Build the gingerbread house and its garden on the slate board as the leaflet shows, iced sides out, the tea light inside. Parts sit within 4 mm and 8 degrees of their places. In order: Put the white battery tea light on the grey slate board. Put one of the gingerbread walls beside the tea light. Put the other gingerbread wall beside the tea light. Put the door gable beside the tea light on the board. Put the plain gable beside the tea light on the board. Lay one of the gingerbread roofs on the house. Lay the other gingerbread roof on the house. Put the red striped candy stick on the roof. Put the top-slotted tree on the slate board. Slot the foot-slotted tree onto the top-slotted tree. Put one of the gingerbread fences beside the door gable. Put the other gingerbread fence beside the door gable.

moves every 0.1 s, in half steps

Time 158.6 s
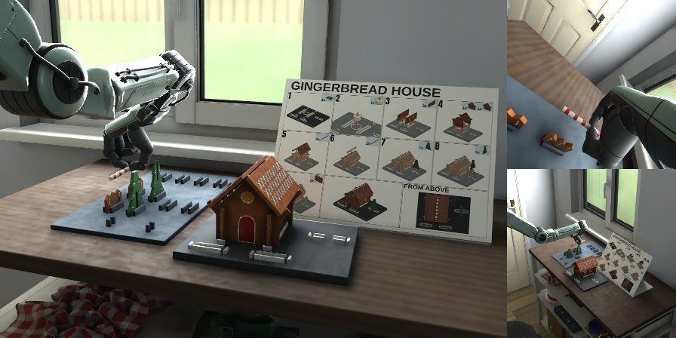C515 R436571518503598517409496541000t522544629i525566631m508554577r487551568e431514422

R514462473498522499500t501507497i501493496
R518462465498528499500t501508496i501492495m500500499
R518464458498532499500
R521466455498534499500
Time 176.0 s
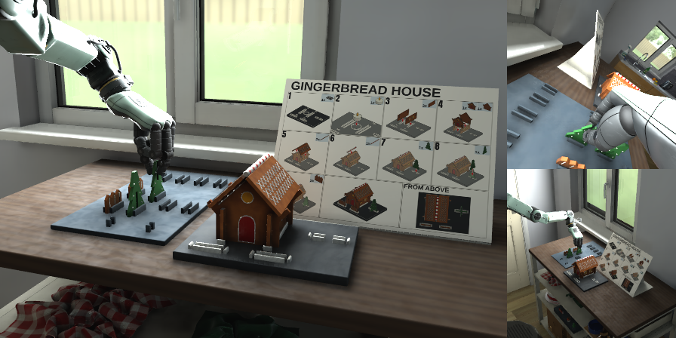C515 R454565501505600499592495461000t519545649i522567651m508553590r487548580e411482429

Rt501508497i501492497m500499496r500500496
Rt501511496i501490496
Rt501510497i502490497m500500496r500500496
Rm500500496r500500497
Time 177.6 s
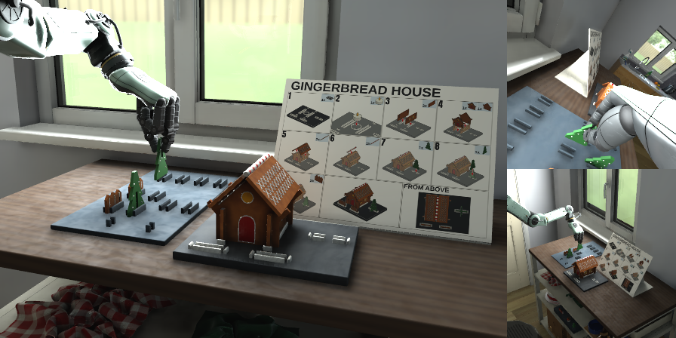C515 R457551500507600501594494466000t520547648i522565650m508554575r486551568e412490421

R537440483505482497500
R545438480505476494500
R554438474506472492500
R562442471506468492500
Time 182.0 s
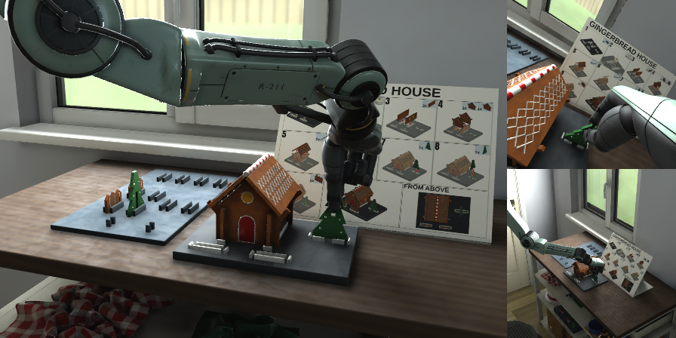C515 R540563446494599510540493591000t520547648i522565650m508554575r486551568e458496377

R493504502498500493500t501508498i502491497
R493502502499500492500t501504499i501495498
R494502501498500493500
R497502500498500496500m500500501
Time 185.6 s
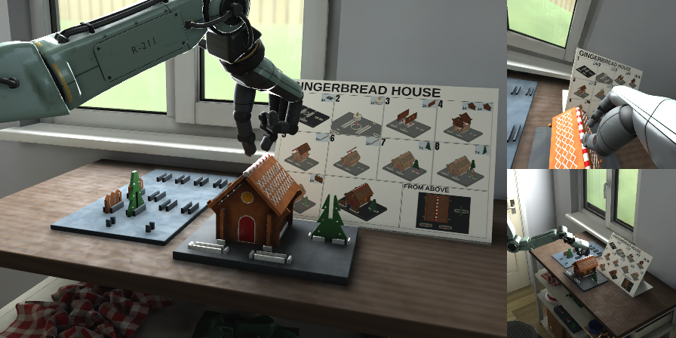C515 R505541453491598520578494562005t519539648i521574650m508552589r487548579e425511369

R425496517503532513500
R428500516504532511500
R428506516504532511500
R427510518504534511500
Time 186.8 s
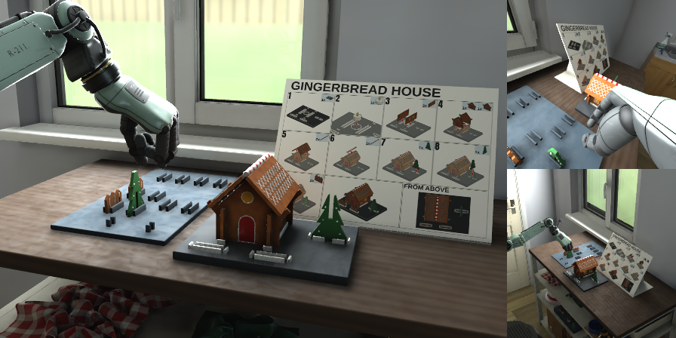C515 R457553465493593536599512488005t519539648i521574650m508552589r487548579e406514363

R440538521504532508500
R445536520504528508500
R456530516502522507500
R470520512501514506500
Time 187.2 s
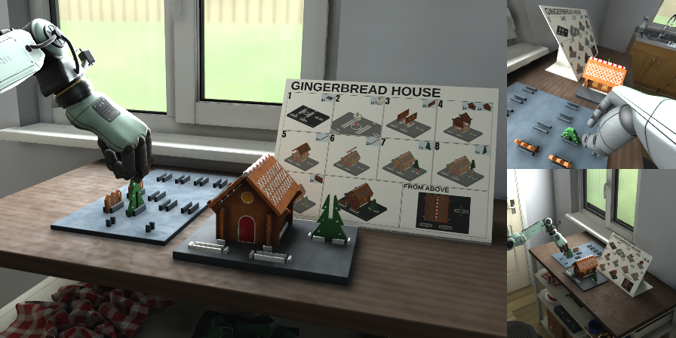C515 R446560469497592539594516469005t519539648i521574650m508552589r487548579e405514368

R484510507500508503500
hold
hold
hold
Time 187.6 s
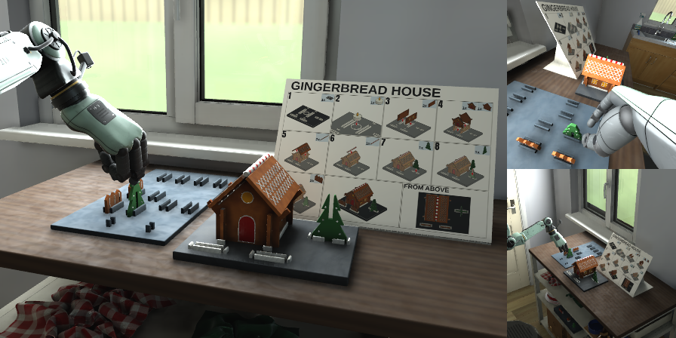C515 R445561470497592539593517467005t519539648i521574650m508552589r487548579e405514369

R500506503
R501514506
R502522507500498500500
R502526510
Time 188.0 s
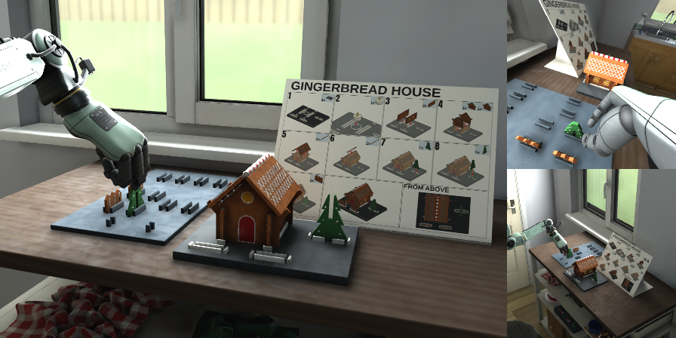C515 R445565471497592539593517468005t519539648i521574650m508552589r487548579e405514370

R504528511502498501500
R504526511
R502524510
R501522508
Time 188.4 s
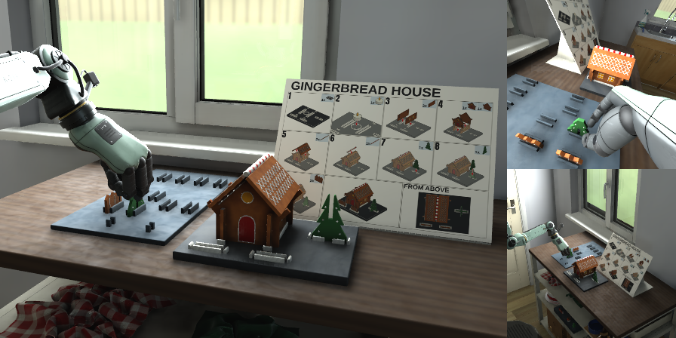C515 R446571474496592540593518469005t519539648i521574650m508552589r487548579e406513372

R501516506
R502510504
hold
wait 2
Rt500502500i500498500
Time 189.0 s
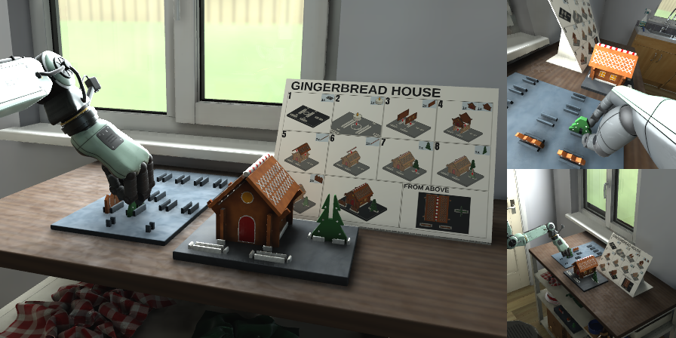C515 R446573475496592540593518469005t519539648i521574650m508552589r487548579e406513373

Rt500503500i500497500
Rt500503500i500496500
Rt500503500i500496500
Rt500503500i500496500
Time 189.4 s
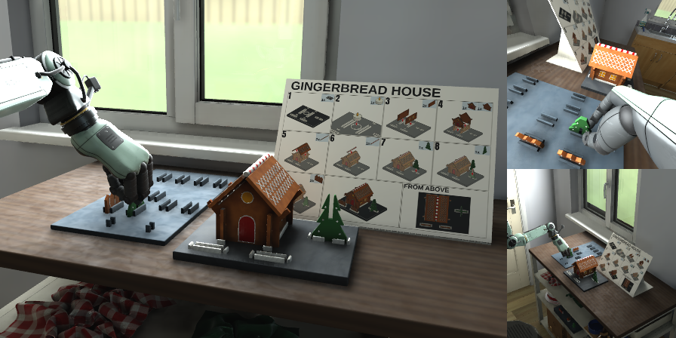C515 R446573475496592540593518469000t519542648i521570650m508552589r487548579e406513373

Rt500503500i500496500
Rt500503500i501496500
Rt500499500i500499500
Rt501505498i501495498m500500499r500500499
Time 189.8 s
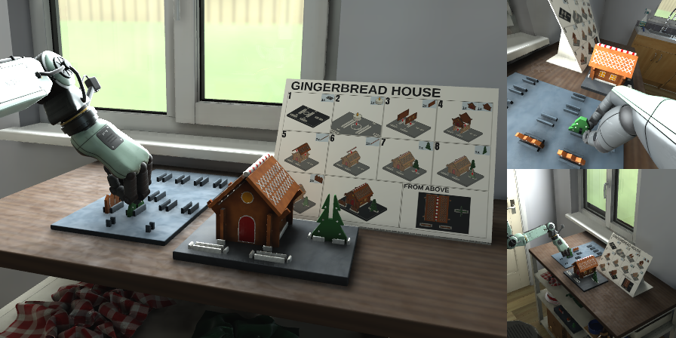C515 R446573474496592540593518469000t519544649i522567650m508552589r487548579e406513373

Rt501511496i502490496m500500496r500500497
Rt501514495i502487495r500500496
Rm500500496r500500496
Ri502487495m500500496r500500497
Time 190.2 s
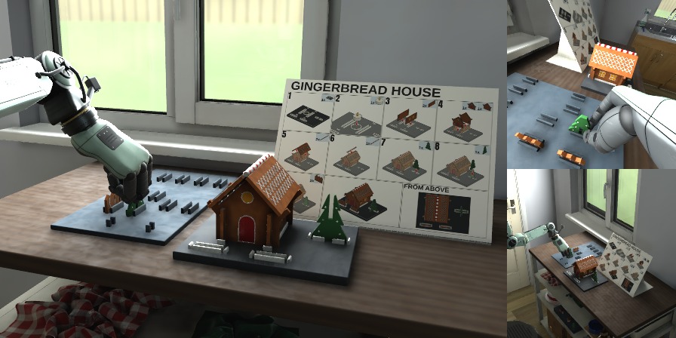C515 R446573474496592540593518468000t520546647i522566650m508552585r487548575e406513373

Rr500500497
Rm500500496r500501497
Rm500500496r500501497
Rr500501497
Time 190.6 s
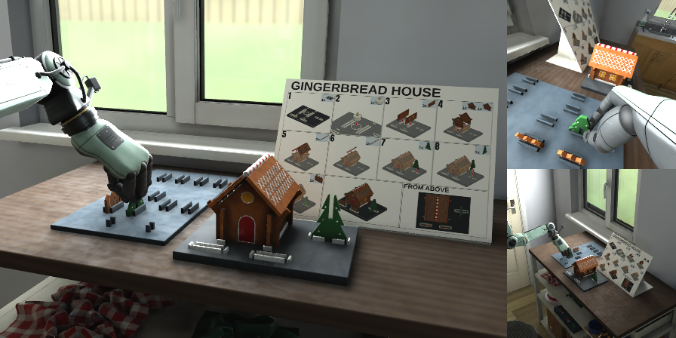C515 R446573474496592540593518468000t519546647i522566650m508553581r487549572e406513373

R500498500t502512496m500500497r500501497
R502494501
R506482499m500501498r500501498
R513468497
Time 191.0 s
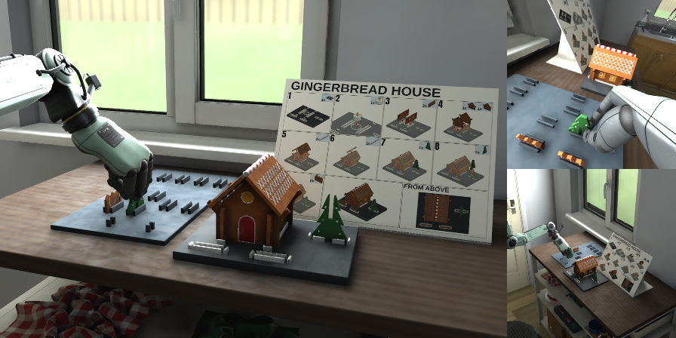C515 R447571475496592540593518469000t520546648i522566650m508553577r487550568e406513373

R526454493498500499500
R543442491500502497500
R557436490499502494500
R565434486498504493500
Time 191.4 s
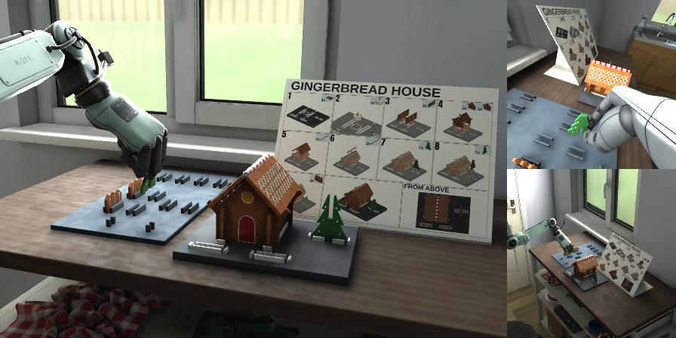C515 R456559473498592540593516468000t520546647i522565650m508554577r487551567e407513373

R572434484498504493500
R577436485496504492500
R578440483496504492500
R579444482498504490500
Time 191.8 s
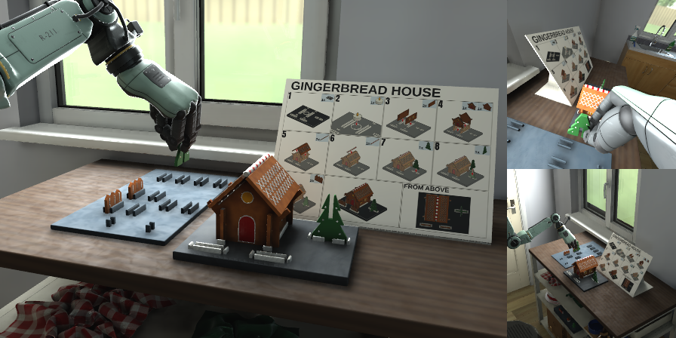C515 R471546470504592538593511465000t520546647i522565650m508554577r487551567e412512376

R582448479498506490500
R584456475498506490500
R587466475498504490500
R589476472498504490500
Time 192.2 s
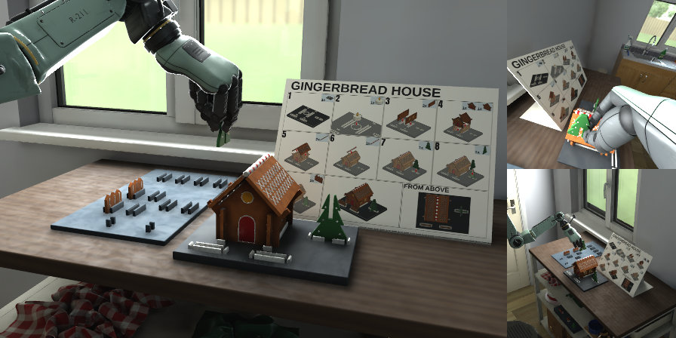C515 R490535464511593536592504462000t520546647i522565650m508554577r487551567e417510380

R590488468498504490500
R591502463498504493500
R588516461
R585526458500502497500
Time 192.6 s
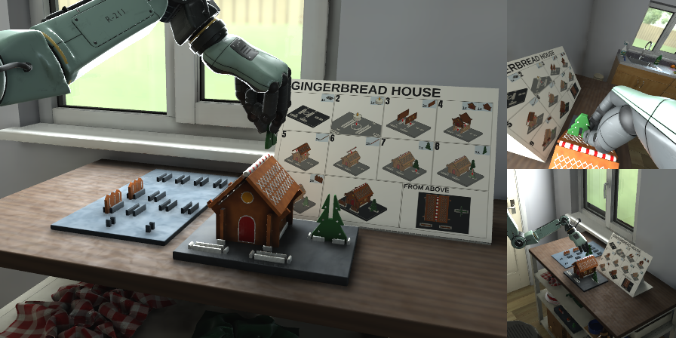C515 R513534456516593534592499460000t520546647i522565650m508554577r487551567e424509380

R582534456
R574540457
R564540459
R552534465
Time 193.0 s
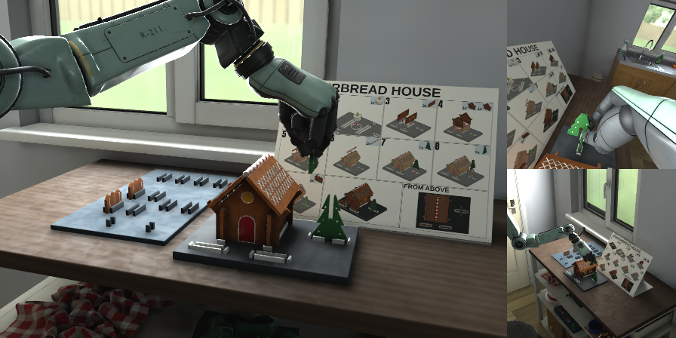C515 R530542446516593534591499459000t520546647i522565650m508554577r487551567e429508378

R537526473
R524516483
R513508490
hold
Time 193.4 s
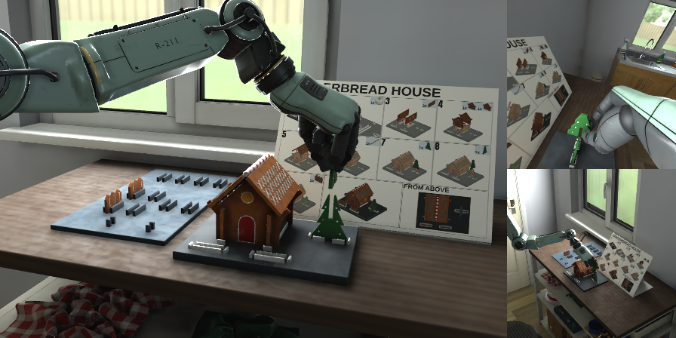C515 R536546442517593534591499459000t520546647i522565650m508554577r487551567e432508377

hold
hold
hold
R497502500
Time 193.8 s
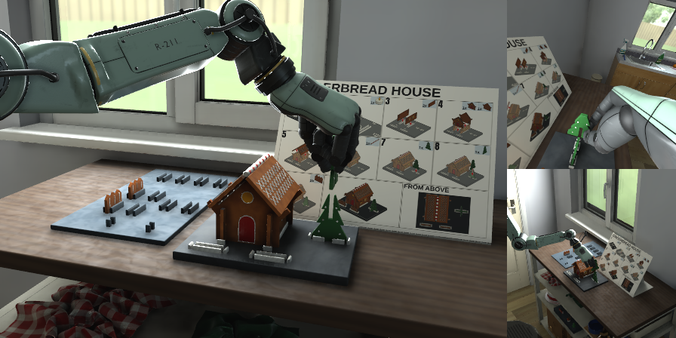C515 R536546442517593534591498459000t520546647i522565650m508554577r487551567e431508377

R497506500502500501500
R499512502503500503500
R500518500502502504500
R498520499502502504500
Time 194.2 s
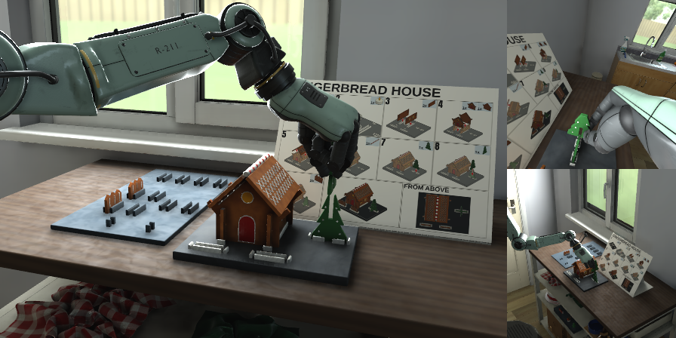C515 R536549442515592535591500459000t520546647i522565650m508554577r487551567e431508377

R500520500502500501500
R500526500
R500528500
R500534500
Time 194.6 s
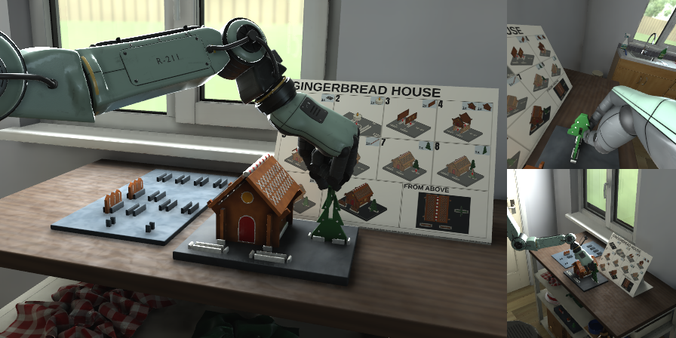C515 R536555442515592535591501459000t520546647i522565650m508554577r487551567e431508377

R500538500
R500538500
R500538500
R500538500
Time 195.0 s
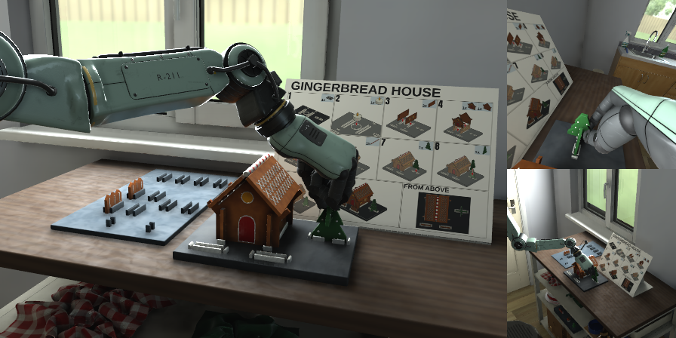C515 R536564442515592535591501459000t520546647i522565650m508554577r487551567e431508377

R500534500
R500528500
R500522497
R500516497
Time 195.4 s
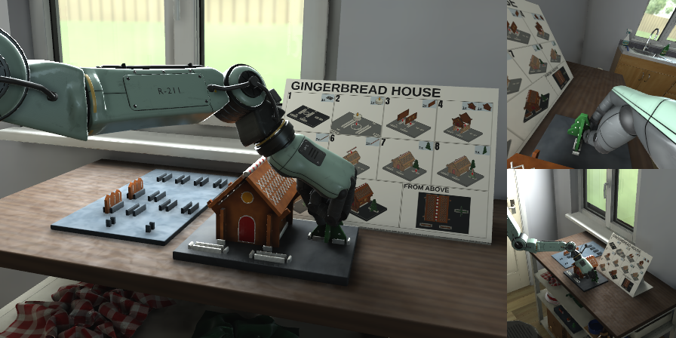C515 R536570442515592536591501459000t520546647i522565650m508554577r487551567e432508377

R500508500
hold
R500500500
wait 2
Rt501506498i501494498r500501500
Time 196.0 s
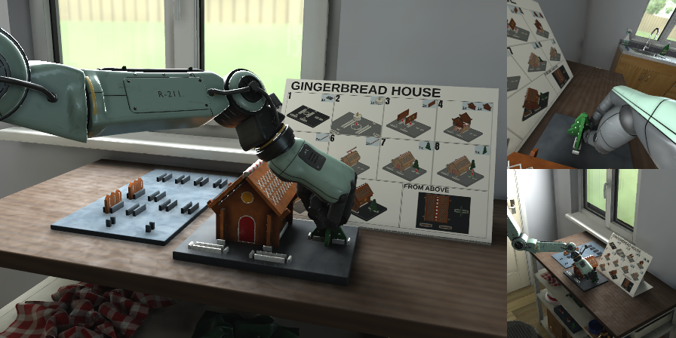C515 R536571442515592536591501459000t520546647i522565650m508554577r487551567e432508377

Rt501500500i500499500r500500499
Rt500499500i500501500r500499500
Rr500499500
Rt500499500i500501500
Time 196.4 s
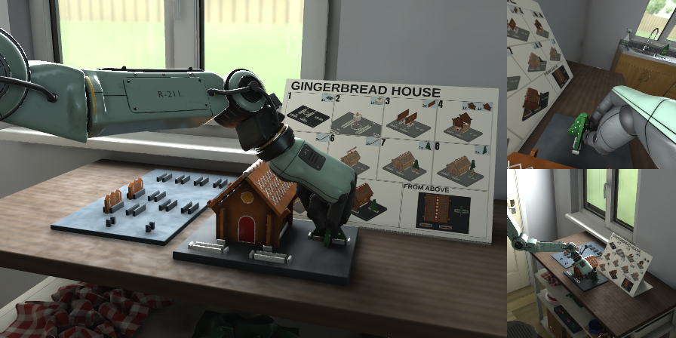C515 R536571442515592536591501459000t520544648i522567650m508554577r487550567e432508377

hold
Rt500497500i499503500
hold
Ri499503500m500500502r500500503
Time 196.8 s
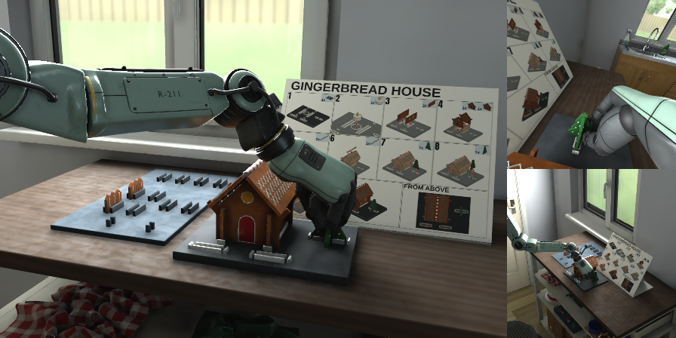C515 R536571442515592536591501459000t519542648i522569650m508554577r487550567e432508377

Ri500503500r500499506
Rt500498501i500503500m500499508r500499506
Rm500499505r500499507
Rm500500503r500499506
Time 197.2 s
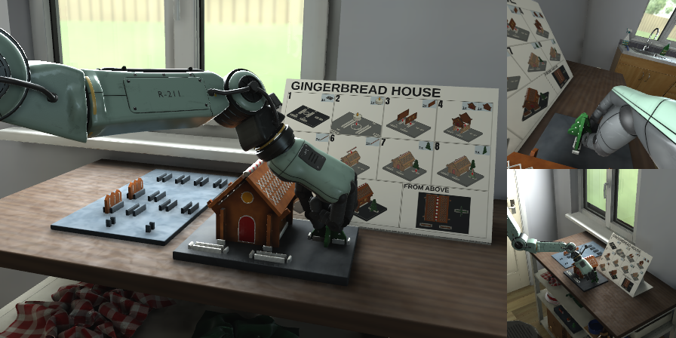C515 R536571442515592536591501459004t519539648i521573650m508552583r487549575e432508377

Rm500500503r500500505
hold
R498496499t500496500i499504500m500500503r500500501
R498490496t500493500i498507500m500500503
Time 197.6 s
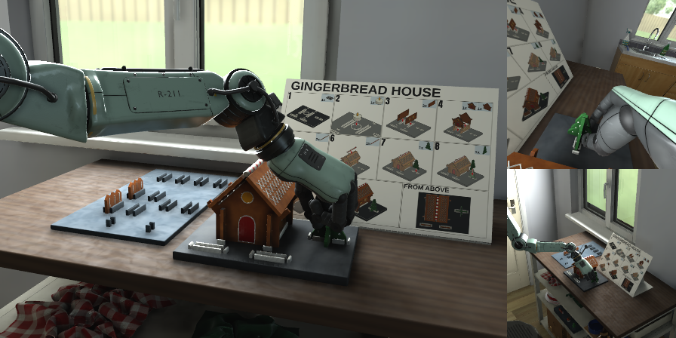C515 R536571442515592536591501459006t519538649i521574650m508552586r487549579e432508377

R499480492t500490500i498510500
R497468487t500489500i499511500m500500502
R493456487500498500500t500489500i499511500
R488448490497496500500t501489500i500511500m500500501
